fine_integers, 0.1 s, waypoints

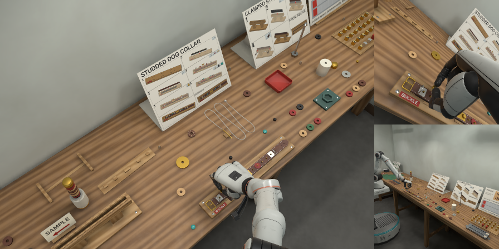R 399 -333 63, 9 -2 -100, 100 -4 9, 0, tips 24 52 155, 26 78 157, 9 64 90, -14 61 80, -31 59 72. Base. Camera 113 120 1361, 39 -36 -85, -68 -73 0
39851,-33294,6349,22059,21267,727,0,2413,5241,15470,2595,7828,15722,920,6380,8960,-1394,6095,7974,-3136,5894,7248,0,0,0

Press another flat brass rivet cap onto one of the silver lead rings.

39288,-32822,5362,22159,21461,692,0,2520,5826,15147,2699,7261,15451,914,6384,8954,-1409,6127,7953,-3093,5892,7247,17,0,0
